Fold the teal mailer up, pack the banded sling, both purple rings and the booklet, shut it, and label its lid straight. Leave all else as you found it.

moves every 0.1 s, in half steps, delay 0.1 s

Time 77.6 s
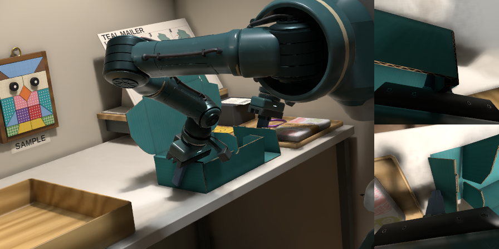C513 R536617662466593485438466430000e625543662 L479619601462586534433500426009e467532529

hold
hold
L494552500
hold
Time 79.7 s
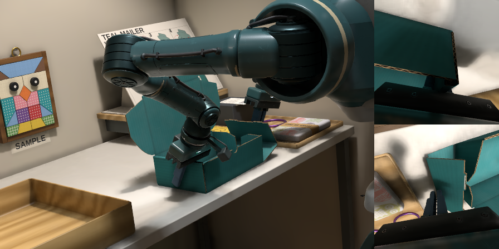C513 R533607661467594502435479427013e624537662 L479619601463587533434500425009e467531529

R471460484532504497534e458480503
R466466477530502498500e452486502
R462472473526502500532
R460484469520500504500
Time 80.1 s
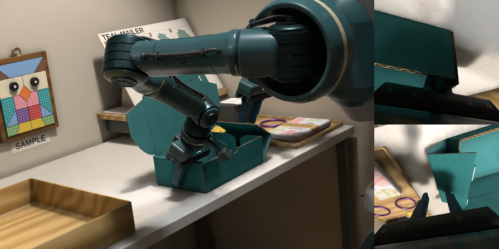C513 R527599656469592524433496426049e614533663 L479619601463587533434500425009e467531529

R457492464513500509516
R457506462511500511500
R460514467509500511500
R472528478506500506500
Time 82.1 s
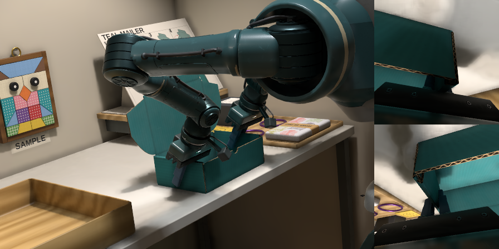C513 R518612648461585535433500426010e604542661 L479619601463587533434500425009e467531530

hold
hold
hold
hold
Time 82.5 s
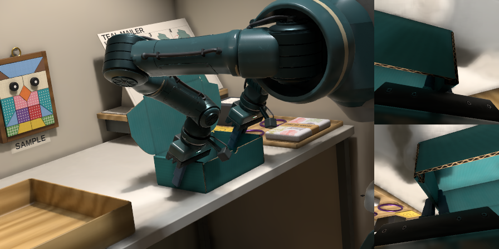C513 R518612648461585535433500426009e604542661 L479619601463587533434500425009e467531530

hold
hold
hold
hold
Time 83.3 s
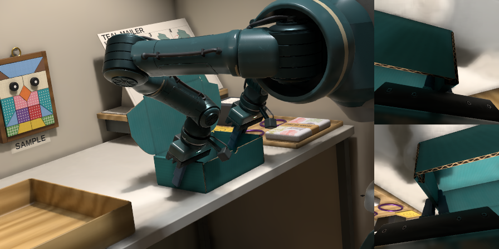C513 R518612648461585536433500426008e603542661 L479619601463587533434500425009e467531530

R500544500 L496524500
R500554500 L496528500
R500556500 L496532500
R500554498 L496538500
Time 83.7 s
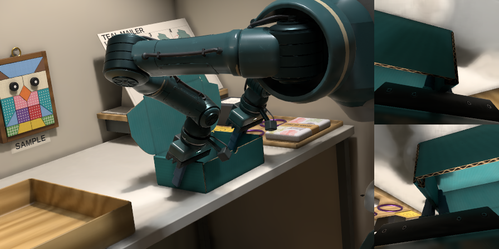C513 R518614648460584537433501426009e603544661 L479619601463587533434500425009e467531530

R500552498 L496542500
R500548498 L496546500
R500548498
R500552498 L496548500
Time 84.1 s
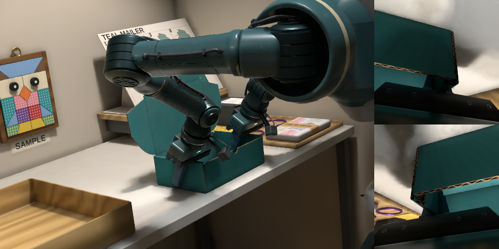C513 R518617648460584536433501426009e603546660 L479619601463587533434500425009e467531530

R500556498
R500558498
R500558498
hold
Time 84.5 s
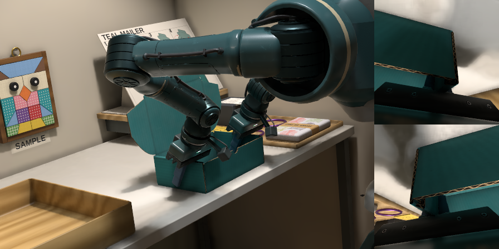C513 R518618648461585535433501426010e602546660 L479619601463587533434500425009e467531530

hold
hold
hold
hold
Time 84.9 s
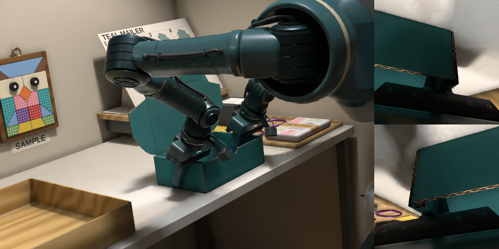C513 R518618648462585535433501426009e602546660 L479619601463587533434500425009e467532530

hold
hold
hold
hold
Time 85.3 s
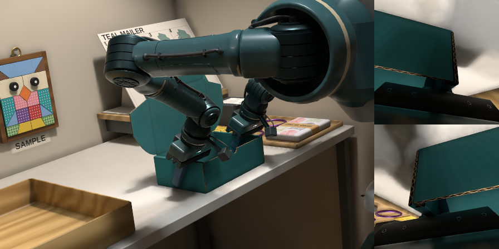C513 R518618648462586535433501426009e602546660 L479619601463587533434500425009e467532530

R500536500e498508498 L496534500
R500522500 L498520500
R500508500500498502500 L498506500
R496494500500496502500 L498494498504500504500
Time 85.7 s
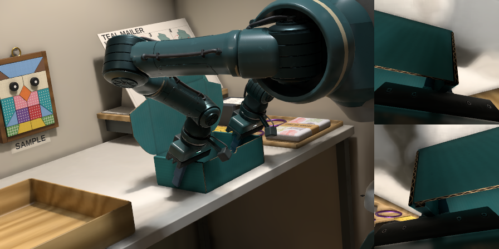C513 R518618648462586534433500426009e603545661 L479619601463587533434500425009e467531529

R482482497500492500500 L489482489504496504500
R467476491500490500500 L477476482504494502500e494482479
R455486486500490500500 L468484475502492500500e490482471
R449498484498490500500 L464496471502492500500e489492465
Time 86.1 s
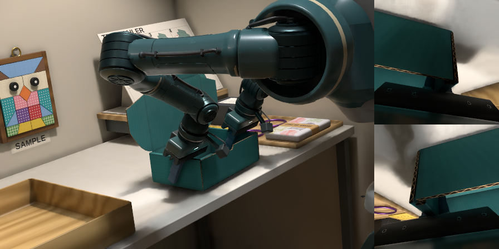C513 R512614646460585533437500422009e599544660 L476616597460586532437500422009e465529525

R445502482498490500500 L460500469502492500500e489494463
R445502482500490500500 L460502469502492500500
R447502482500490500500 L460502469502492500500
R451504484498490500500 L464502473502492500500
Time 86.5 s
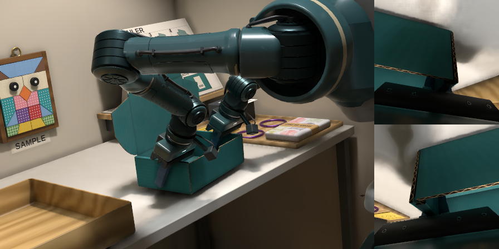C513 R500614642457585530443501418009e589544657 L467615591458586529443500418009e463528518

R469504490 L477502482
hold
hold
L500500500
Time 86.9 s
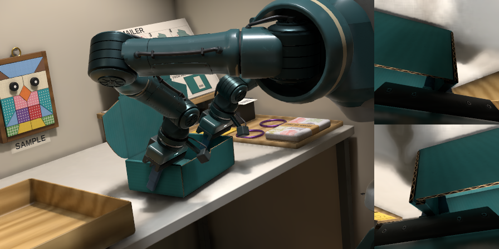C513 R496614641457585529445500417009e586545655 L465616589457586528445500417009e463528516

B500500499
B505502491
B516504475
B527506457
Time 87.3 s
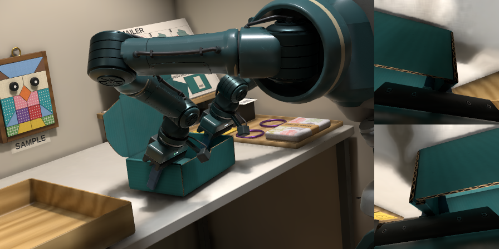C513 R497614644457585530442500418009e587545656 L464615593458586529442500418009e460528521

B536508443
B542509435
L500500500502500500500 B544509433
B541509436
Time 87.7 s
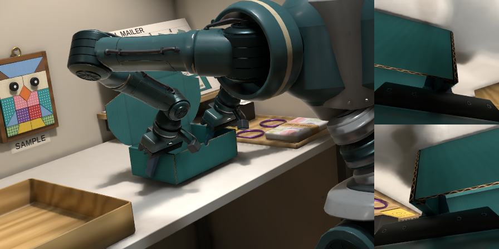C513 R504614668464585537429500430009e595545664 L462616624464586536429500430009e445528553

B535508444
B526506457
B516503474
hold
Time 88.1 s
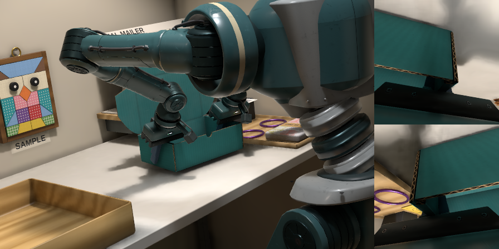C513 R512615685469586541420500440009e601545668 L465616646469586540420499440009e438528578

hold
hold
hold
hold
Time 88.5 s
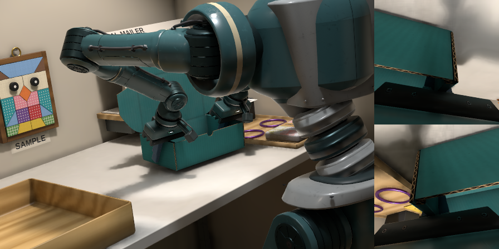C513 R512614684469585542420500440009e601545668 L465616646469586540420499440009e438528578

hold
R500510500500500500500 L500510500500500500500
R500518500500500500523 L500518500500500500523
R500516500 L500516500
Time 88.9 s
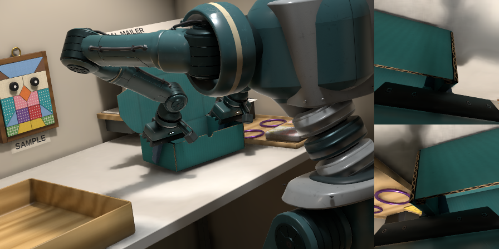C513 R512616684469585542420500440012e601546668 L465617646469586540420499440014e439529578

hold
hold
hold
hold
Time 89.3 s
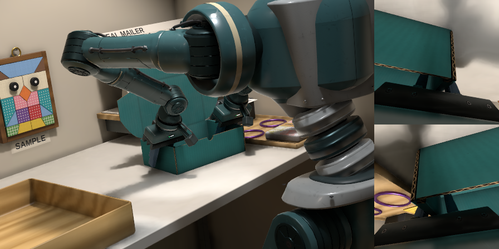C513 R512617684469585542420500440032e601546668 L465618646469586540420499440032e439529579

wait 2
R502496498 L502494498
R507472487494500496500 L509458489494500496500
R514446477491500493500 L516418477487500489500e492440475
R518432471489500491500 L519398467483500487500
R522434474489500491500 L517404463483500489500
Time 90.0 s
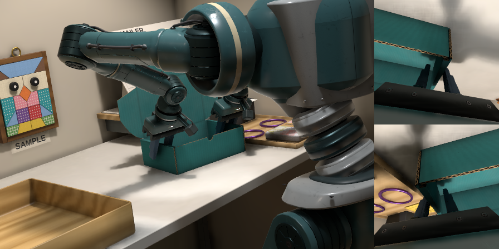C513 R514610681471588538420500440032e603541669 L467607643473590536420500440032e437520574

R522432478489500491500e512456503 L510440475
R524436482489500491500e514454503 L505478490
R515460489e508470503 L500500498498500498500
R506488494496500498500e502492500 L500502500
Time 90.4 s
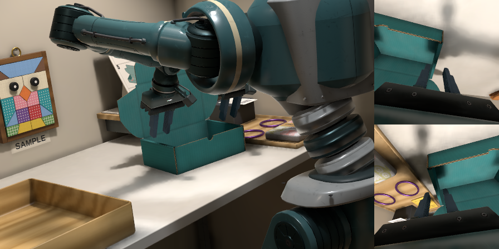C513 R519596677477592531420500440032e606533669 L469597639477593530420500440032e436516570

hold
hold
hold
hold
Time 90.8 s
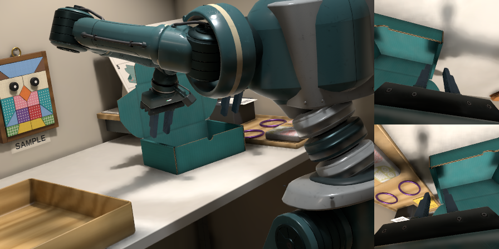C513 R519595676477593530420500440032e606533669 L469596639478593530420500440032e436516570

L500500498
L500498498
hold
hold
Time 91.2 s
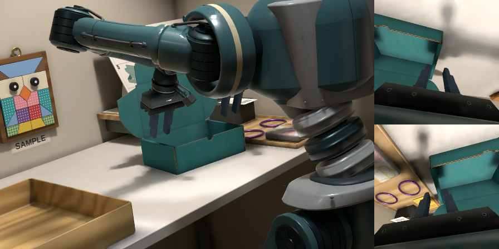C513 R519595676477593530420500440032e606533669 L469596639478593530420500440032e436516570

hold
Re500516500 Le500500502
Re504542498
R500502502e506566494
Re503570492
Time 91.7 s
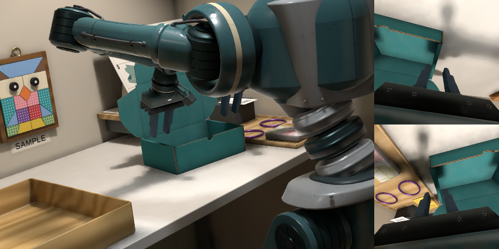C513 R519595676477593530420500440032e607541669 L469596639478593530420500440032e436516570

Re499570488
R500500502e495572484
Re493568481
R502500500502502498500e490566479
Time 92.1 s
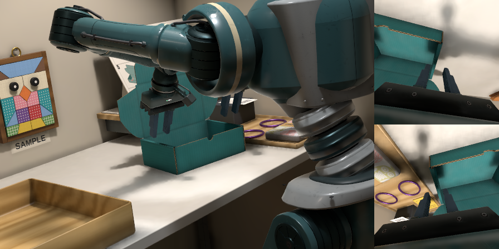C513 R519595676477593529420499440032e606555666 L469596639478593530420500440032e436516570

R502500500e486568475
Re484568471
R500502502e481566466
Re482552471
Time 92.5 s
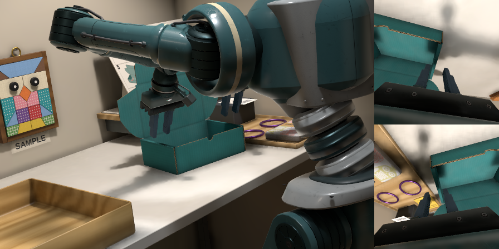C513 R519595676478593530420500440032e604566661 L469596639478593530420500440032e436516570

hold
R500500500
hold
hold
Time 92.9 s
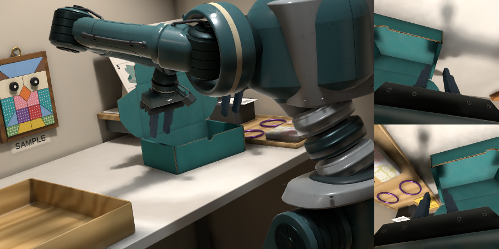C513 R519595676478593530420500440032e602572658 L469596639478593530420500440032e436516570

R504500502500502500468
R527500512498514504500
R552500522498528506500 L508500505500500500508
R566500529497536508500 L538498527500498498500e521494540
R566500531497536508500 L570496552500496494500e540498571
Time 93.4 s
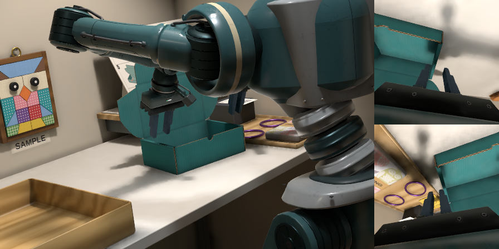C513 R526595680479593532413497451005e609574657 L470596639478593530420500440040e438515574

R568500531497536508500 L589496565501494492500e554500584
R566502529497536508500 L591498565501494492500e558508581
R566500529497536508500 L589496565503494492500e562508575
R566500529497534508500 L589496565501494492500e565510569
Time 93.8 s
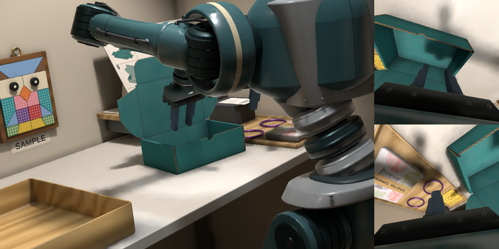C513 R540596686483592535403491476000e620575655 L488595653481594529423504437040e450516591

R566500529497534508500 L589496565501494492500e569514566
R566502529497536508500 L589498565501494492500e572518560
R566500529497536508500 L589496565503494492500e574520554
R566500529496536506500 L591496561503494492500e578516548
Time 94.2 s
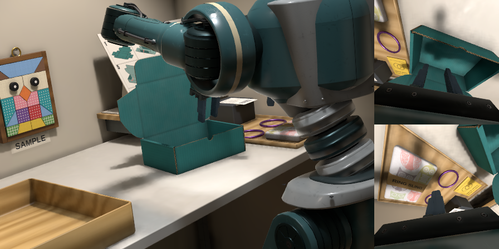C513 R554596692487592537401485502000e630575652 L507595667485595529426509433040e465520604

R566500527496536506500 L597500542503494492500e575516540
R566500527497534508500 L601504516503496492500e568514531
R566500527497534508500 L596510477503496492500e549506520
R566500529497536508500 L588514449503494492500e531500510
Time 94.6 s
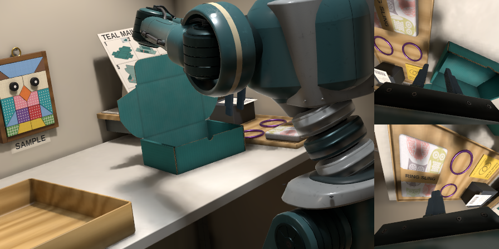C513 R568596699491592537406480528000e638573649 L528595674489595529430513430040e480522611

R564504529497536508500 L581528440501494492500e529508510
R564508529498534506500 L576546452500496494500e537524513
R562518533498532506500 L561568485e549542516
R557532535498528506500 L543580515e551554514
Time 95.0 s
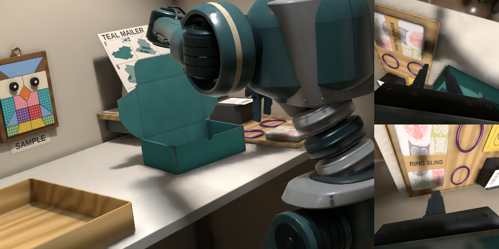C513 R582597705496593537418476552000e644573646 L545602663492595530433517428040e488527614

R547556540500518504500 L523554520e533538509
R537570539 L507520509
R522550524
R507520509
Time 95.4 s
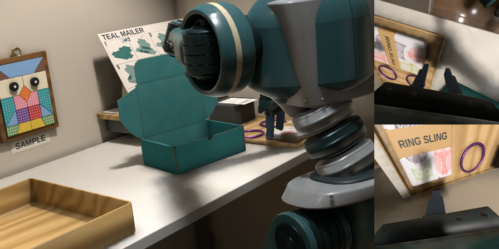C513 R591609713498593536425475561000e647574643 L549612666492595530433517428040e493532615

hold
hold
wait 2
R498498500
hold
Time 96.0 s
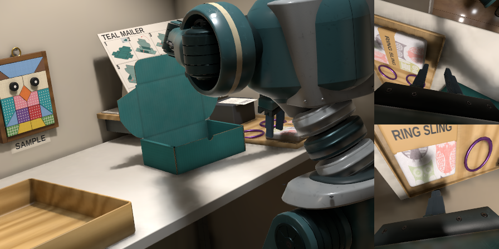C513 R591610713498593536425474561000e647574643 L549612666492595530433517428040e493532615

R500498498
hold
hold
hold
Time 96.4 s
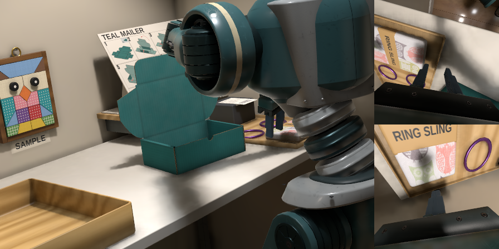C513 R591610713498593536425474561000e647574643 L549612666492595530433517428040e493532615

R497514492 L497514508
R495530486 L497530516
R497540490 L497540514
R498538496 L502538506
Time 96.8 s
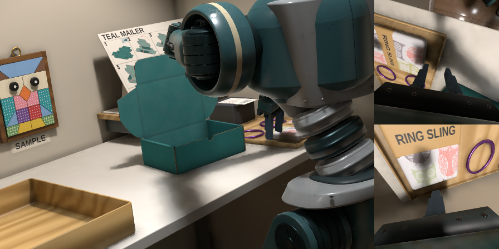C513 R591614711498593536425475561000e647576641 L548616668492595530433517428040e494536615

R494524494 L508524507
R489510487 L511508511
R485504483 L513502513
R481504482 L515500515
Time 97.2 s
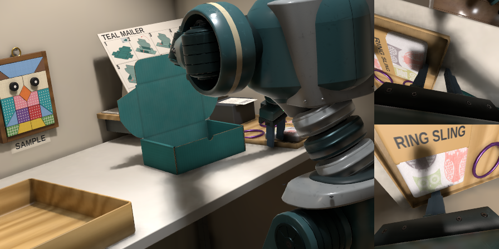C513 R590617710499593537425474561000e647577640 L549620670492595530433517428038e497539615

R479504482
hold
L511502511
hold
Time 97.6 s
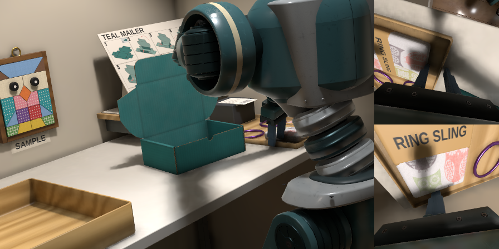C513 R590617710500592539425475561000e647577640 L550620670491595529433515427036e498539615

R477498482 L509496511
R470468480492498505500 L501466510502504496500
R460436475487500507500 L489432507500506498500
R444426468487502507500 L472414498502506498500
